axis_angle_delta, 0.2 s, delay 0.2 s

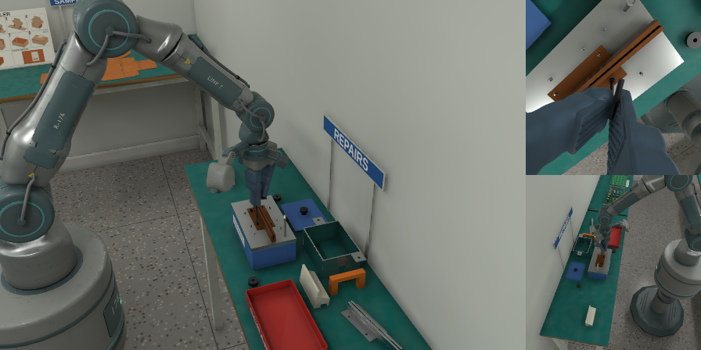R 532 154 164, -2 1 -100, -74 -67 1, 3. Base. Camera 438 -901 898, 9 84 -53, 99 -13 -3

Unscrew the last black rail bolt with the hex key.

position: 0.2 0.1 0.0; rotation: 0.00 -0.01 1.00 47.4; gripper: 0.0
